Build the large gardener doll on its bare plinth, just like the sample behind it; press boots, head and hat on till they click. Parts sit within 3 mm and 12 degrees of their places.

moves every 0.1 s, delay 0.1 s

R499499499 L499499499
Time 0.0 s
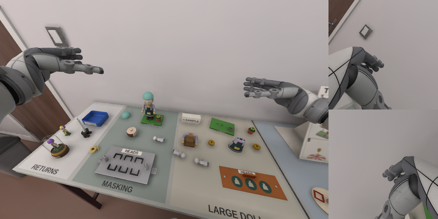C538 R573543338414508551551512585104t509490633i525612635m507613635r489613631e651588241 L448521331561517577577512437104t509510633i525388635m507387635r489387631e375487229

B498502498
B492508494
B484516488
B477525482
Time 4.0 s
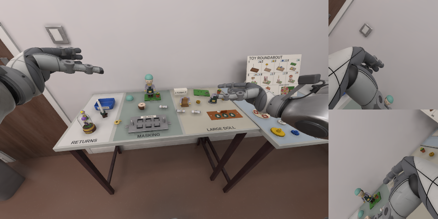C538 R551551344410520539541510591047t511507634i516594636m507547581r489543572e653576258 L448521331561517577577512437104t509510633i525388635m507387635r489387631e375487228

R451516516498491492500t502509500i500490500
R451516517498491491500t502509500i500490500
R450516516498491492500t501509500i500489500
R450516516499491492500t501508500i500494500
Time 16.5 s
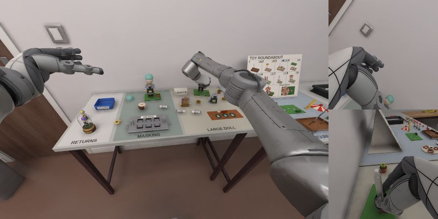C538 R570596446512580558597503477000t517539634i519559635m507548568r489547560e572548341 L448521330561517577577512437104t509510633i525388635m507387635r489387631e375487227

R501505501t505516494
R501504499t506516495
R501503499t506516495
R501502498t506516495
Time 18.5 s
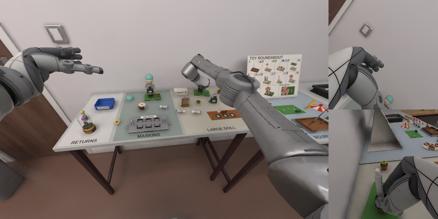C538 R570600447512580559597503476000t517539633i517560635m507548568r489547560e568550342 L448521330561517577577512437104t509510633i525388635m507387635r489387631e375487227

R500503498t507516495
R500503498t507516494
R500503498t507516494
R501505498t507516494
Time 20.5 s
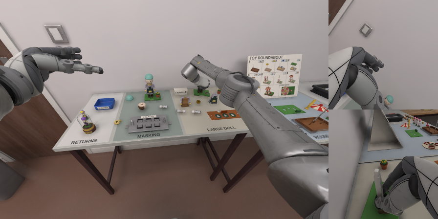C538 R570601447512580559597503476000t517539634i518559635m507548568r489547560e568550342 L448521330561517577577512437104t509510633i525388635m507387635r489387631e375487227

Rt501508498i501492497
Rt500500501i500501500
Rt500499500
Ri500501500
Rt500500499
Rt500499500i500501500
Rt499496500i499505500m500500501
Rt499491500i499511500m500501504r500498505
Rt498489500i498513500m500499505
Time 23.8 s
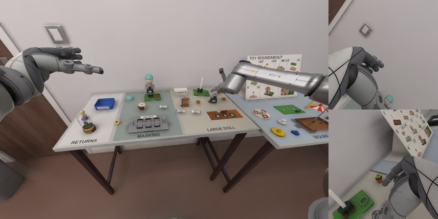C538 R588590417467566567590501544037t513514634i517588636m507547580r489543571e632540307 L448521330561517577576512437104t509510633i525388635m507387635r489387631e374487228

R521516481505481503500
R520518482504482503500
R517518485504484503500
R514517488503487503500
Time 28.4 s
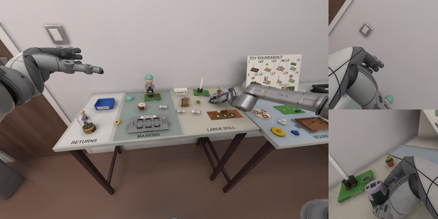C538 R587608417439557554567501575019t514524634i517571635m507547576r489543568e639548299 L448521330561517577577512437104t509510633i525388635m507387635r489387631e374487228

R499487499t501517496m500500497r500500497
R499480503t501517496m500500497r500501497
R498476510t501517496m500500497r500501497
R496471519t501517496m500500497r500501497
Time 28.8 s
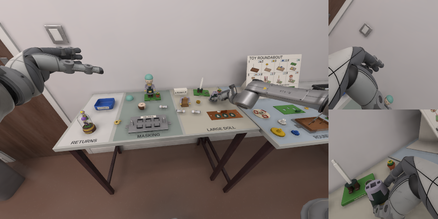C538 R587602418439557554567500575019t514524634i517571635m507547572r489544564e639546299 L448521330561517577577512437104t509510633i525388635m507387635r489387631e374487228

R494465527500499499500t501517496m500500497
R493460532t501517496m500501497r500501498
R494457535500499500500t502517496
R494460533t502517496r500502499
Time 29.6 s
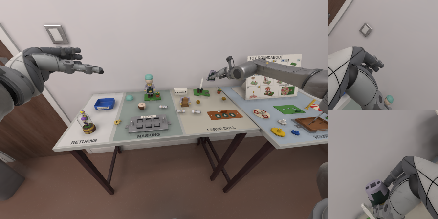C538 R583575441438558553565500576020t514524634i517571635m507549568r489547560e627538313 L448521330561517577577512437104t509510633i525388635m507387635r489387631e375487228

R499491505
hold
R500499499
hold
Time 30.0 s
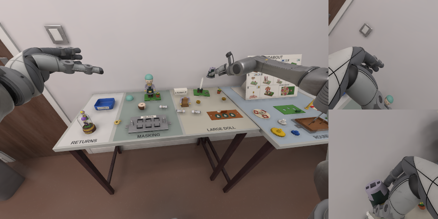C538 R583572444438558553565500576020t514524634i517571635m507549568r489547560e625538315 L448521330561517577577512437104t509510633i525388635m507387635r489387631e375487228

R494499500
R485499503499499500500
R479499506
R480500506499499501500
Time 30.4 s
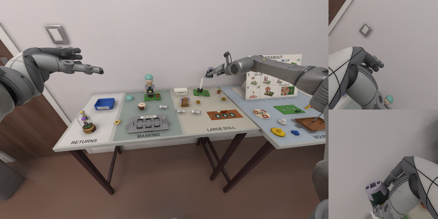C538 R579572445437558552564501577020t514524634i517571635m507549568r489547560e623538317 L448521330561517577577512437104t509510633i525388635m507387635r489387631e374487228

R483501505499500501500
R486501503499500501500
R489501502
R492502501
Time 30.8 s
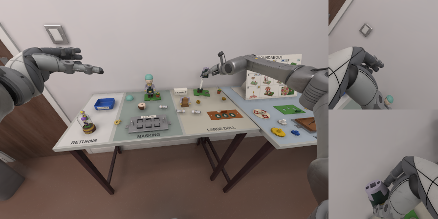C538 R573573447436558551564503577020t514524634i517571635m507549568r489547560e619539320 L448521330561517577577512437104t509510633i525388635m507387635r489387631e375487228

R495503500
R497504499
R499504499
R500504499
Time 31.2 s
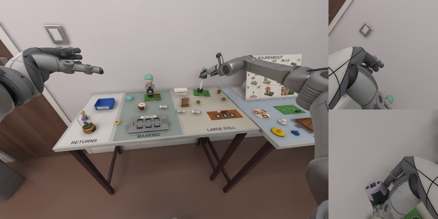C538 R571575448436558551564503577020t514524634i517571635m507549568r489547560e618539322 L448521330561517577577512437104t509510633i525388635m507387635r489387631e375487228

R500503498
R500504498
R500504498
R499503499
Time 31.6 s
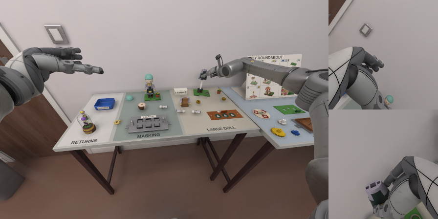C538 R571577448436558551564503577020t514524634i517571635m507549568r489547560e618540322 L448521330561517577577512437104t509510633i525388635m507387635r489387631e375487228

R499502499
R500502499t504518496i501484496
R500502498
R500502498
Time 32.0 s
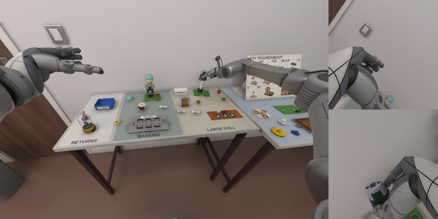C538 R571579448436558551564503577020t514524634i517572635m507549568r489547560e618541322 L448521330561517577577512437104t509510633i525388635m507387635r489387631e375487228

R499502498
hold
R499499499
hold
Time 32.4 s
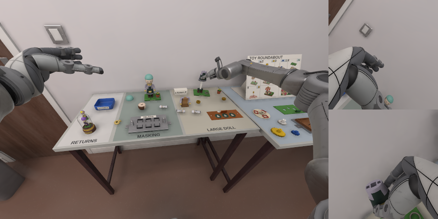C538 R571580448436558551564503577020t514524634i516572635m507549567r489547560e618541322 L448521330561517577577512437104t509510633i525388635m507387635r489387631e375487228

hold
R499503498
R499508498
R500513499
R500516499
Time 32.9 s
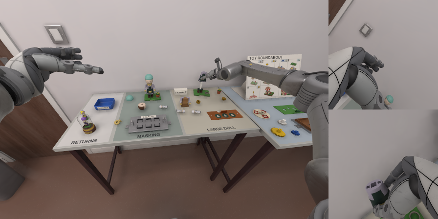C538 R571582448436558551564503577020t514524634i516572635m507549567r489547560e618542322 L448521330561517577577512437104t509510633i525388635m507387635r489387631e375487228

R499520499
R499521498
R499519499
R500517498
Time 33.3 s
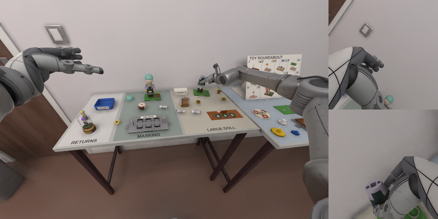C538 R571590448436558551564503577020t514524634i516572635m507549567r489547560e617545323 L448521330561517577577512437104t509510633i525388635m507387635r489387631e375487228

R500514498
R500511499
R499508499
R499506498
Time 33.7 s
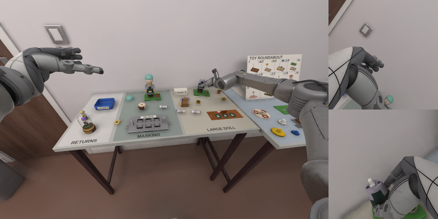C538 R571596448436558551564503577020t514524634i516572635m507549567r489547560e617548323 L448521330561517577577512437104t509510633i525388635m507387635r489387631e375487228

R499503498
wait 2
Rt502513497i502488497
Rt501505499i501496499
Rt500499500i500501500
hold
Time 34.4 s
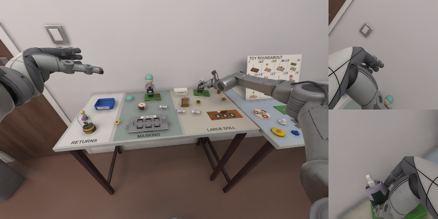C538 R571598448436558551564503577021t514523634i516572635m507549567r489547560e616549324 L448521330561517577577512437104t509510633i525388635m507387635r489387631e375487228

Rt500499500i500501500
R500500499i500501500
Rt500497500i500503500
Rt499494500i500509500m500499504r500499503
Rt499491500i500511500m500498507r500499506
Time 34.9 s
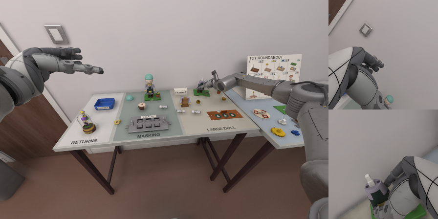C538 R571598448436558551564503577025t514521634i516575636m507549567r489547560e616549323 L448521330561517577577512437104t509510633i525388635m507387635r489387631e375487228

Rt499495500m500498508
Rt500499500m500499508r500499506
Rt500502500i500501500r500498505
R500498498m500500504r500498504
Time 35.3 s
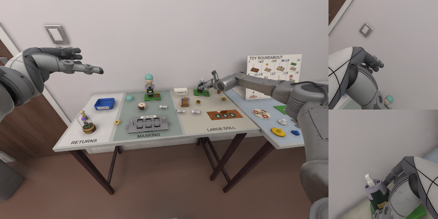C538 R571598448436558551564503577035t513514634i516585636m507547576r489545567e616549323 L448521330561517577577512437104t509510633i525388635m507387635r489387631e375487228

R505495494r500499503
R510490489
R516485484
R518478482
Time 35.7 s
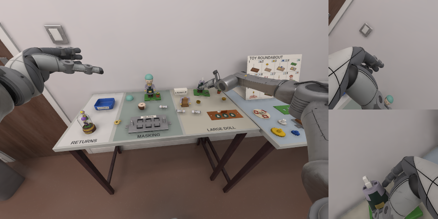C538 R573597446436558551564503577034t513516634i516585636m507547580r489543571e619548322 L448521330561517577577512437104t509510633i525388635m507387635r489387631e375487227

R515467485
R508455491
R502447496e503479494
R499445498e500479496
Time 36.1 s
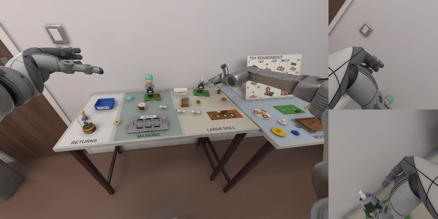C538 R579584441437558551564503577034t513516634i516585636m507547580r489544571e625542316 L448521330561517577577512437104t509510633i525388635m507387635r489387631e374487228

R499445499e498481498
R499446499
R499452499
R499459499
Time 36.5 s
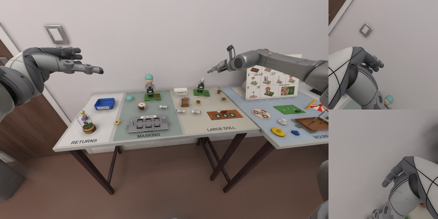C538 R579562441436558551564503577034t513516634i516585636m507547580r489544571e625533314 L448521330561517577577512437104t509510633i525388635m507387635r489387631e375487228

R499467499
R499474499
R499485499
R499493499
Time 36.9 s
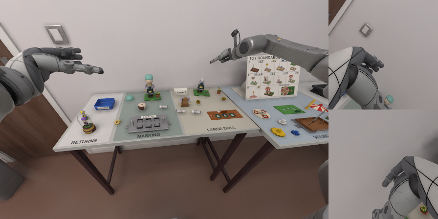C538 R579549441436558551564503577034t513516634i516585636m507547580r489544571e624529314 L448521330561517577577512437104t509510633i525388635m507387635r489387631e375487228

hold
hold
B500499500
B501491500
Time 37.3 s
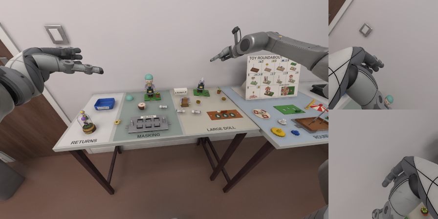C538 R579547441436558551564503577034t513516634i516585636m507547580r489544571e624528314 L448521330561517577577512437104t509510633i525388635m507387635r489387631e375487228

B502476500
B502460500
B503449500
B503445500
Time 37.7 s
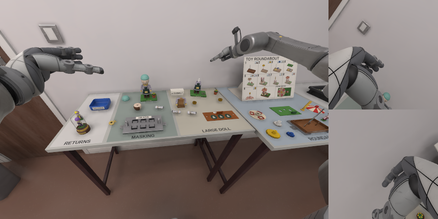C538 R580547441437558551564502577034t513516634i516585636m507547580r489544571e623528314 L449521330561517577576512437104t509510633i525388635m507387635r489387631e374487228

B503449500
B503459500
B502475500
hold
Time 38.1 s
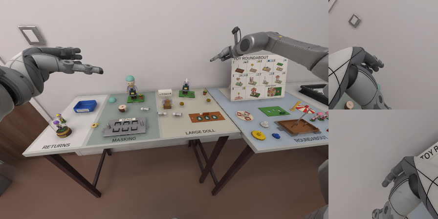C538 R579548441436558551564503577034t513516634i516585636m507547580r489544571e621528313 L448520330561518577577512437104t509510633i525388635m507387635r489387631e371487227

hold
R497497497
R501499498500500500500
hold
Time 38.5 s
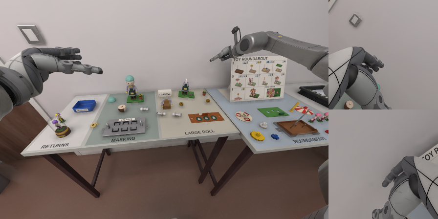C538 R579547441437558551564502577034t513516634i516585636m507547580r489544571e625528314 L448521330561517577577512437104t509510633i525388635m507387635r489387631e375487228

hold
hold
hold
hold
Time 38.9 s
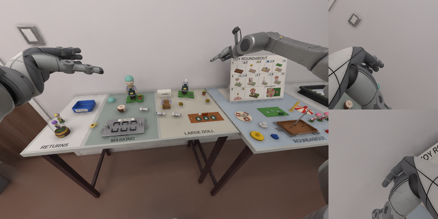C538 R579547441436558551564503577034t513516634i516585636m507547580r489544571e624528314 L448521330561517577577512437104t509510633i525388635m507387635r489387631e374487228

hold
R489508492499496499500i500499500
R478517486499491497500t501503500i500495500
R468525480498486496500t501507500i500492500
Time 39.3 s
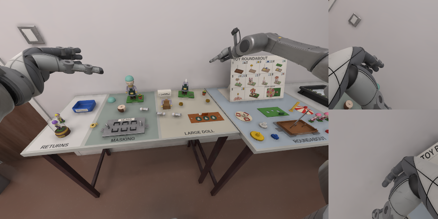C538 R577550439435559548561503579034t513516634i516585636m507547580r489544571e624529314 L448521330561517577577512437104t509510633i525388635m507387635r489387631e374487228

R463528477498484496500t502510500i500490500
R460531475498483496500t502510500i500494500
R459531475498483495500t501508500i500494500
R459531475498482495500t500502500
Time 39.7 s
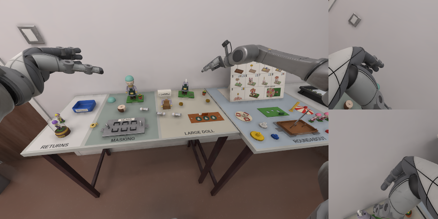C538 R562562429430564532543502590018t515526634i516575636m507547580r489544571e626534313 L448521330561517577577512437104t509510633i525388635m507387635r489387631e375487228

R458531475498482495500i500498500
R459531475499482495500t500504499i500494499r500500499
R459531475499483495500t500501500i500499500r500499500
R459532475500483495500t500501500i500497500r500499500
